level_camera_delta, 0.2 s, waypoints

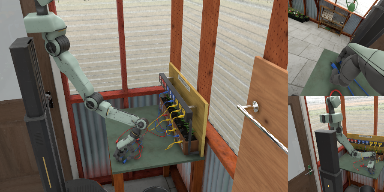R -149 1107 1297, 2 97 -24, -100 0 -6, 16, tips 22 32 129, 23 81 131, 8 52 89, -13 48 80. Base. Camera 1121, -1 45 89, 100 2 0

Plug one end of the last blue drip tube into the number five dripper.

R498512498500501500501t500500500i500500500m500500500r500500500 B500500500
